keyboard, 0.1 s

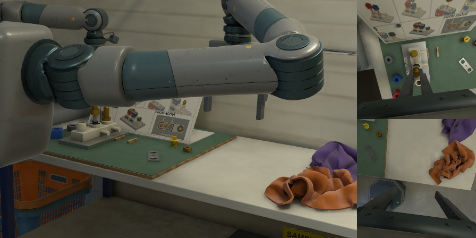R 143 275 1298, 0 100 0, 86 0 -51, 128. L -257 354 1735, 0 100 0, 86 0 -51, 18. Base. Camera 495, 1 23 97, 100 -4 0

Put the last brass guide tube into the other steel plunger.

L> f2 x18
